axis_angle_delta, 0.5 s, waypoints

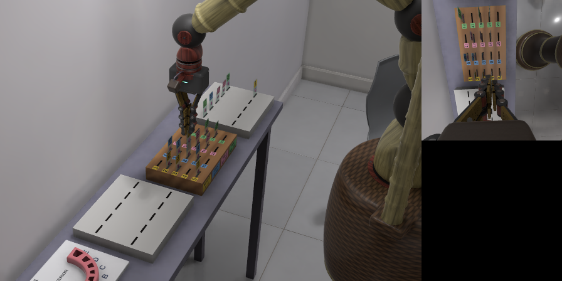R 541 247 191, 0 -2 -100, -95 -30 0, 0. Base. Camera -365 1246 1083, 52 -63 -57, -76 -65 3

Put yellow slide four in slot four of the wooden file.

position: -0.1 0.7 -5.7; rotation: 0.99 0.06 -0.11 0.6
base: 0.1 0.0 0.0
